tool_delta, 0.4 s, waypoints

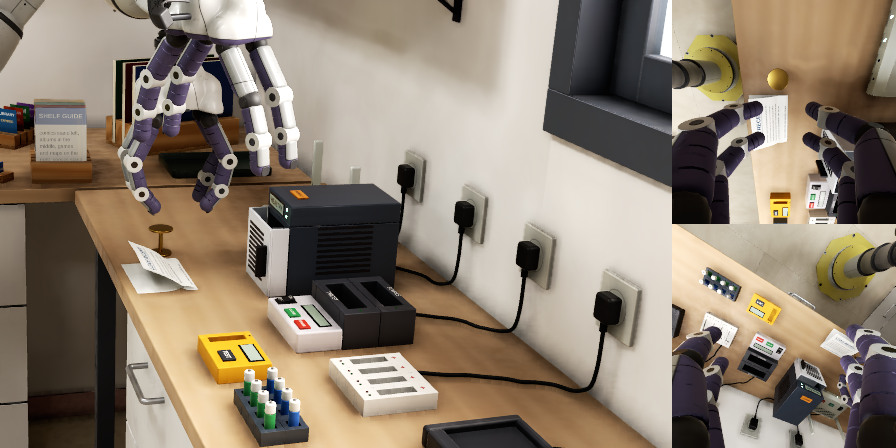R -151 372 1567, 0 100 0, -78 0 62, 202, tips 29 -117 235, 29 116 235, -29 116 235, -29 -116 235. L -244 558 1907, 1 100 -1, 94 -1 34, 69, tips 29 47 235, 29 -47 234, -29 -47 234, -29 47 234. Camera 689, 2 30 96, 100 -7 0

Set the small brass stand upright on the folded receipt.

R499500500500500500500i500500500m500500500r500500500 L582490516501501500501t500501500i500499500m500500500r500500500
